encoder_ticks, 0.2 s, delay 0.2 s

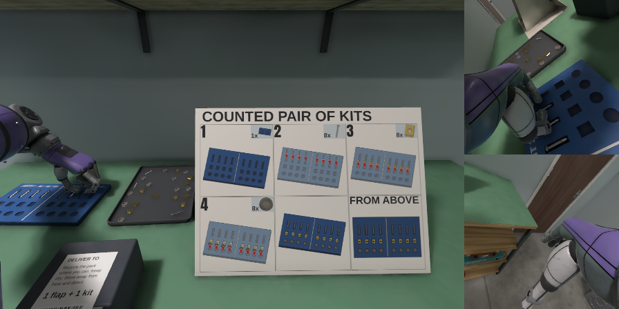R joints -52 63 134 130 106 -79 19, 332 -398 239, 17 0 -98, 98 0 17, 96, tips 15 -12 123, 21 106 124, 4 106 125, -13 107 122. L joints 107 99 -87 38 141 -95 -108, 253 682 13, 3 -2 -100, -70 72 -3, 6, tips 17 -32 106, 18 -62 108, 6 -43 74, -10 -40 66. Torso joints 257. Base. Head 45 27. Camera 194 65 369, 63 63 -45, 71 -71 0
1452,2760,3572,3529,3253,1154,2262,96,15,-12,123,21,106,124,4,106,125,-13,107,122,3267,3177,1063,2482,3657,966,814,6,17,-32,106,18,-62,108,6,-43,74,-10,-40,66,257,0,0,2048,2561,2350

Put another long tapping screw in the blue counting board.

1452,2759,3572,3529,3254,1155,2262,96,15,-12,123,21,106,124,4,106,125,-13,107,122,3268,3222,1176,2550,3597,977,951,6,18,-32,106,18,-62,108,6,-44,74,-10,-40,65,257,0,0,2048,2561,2350
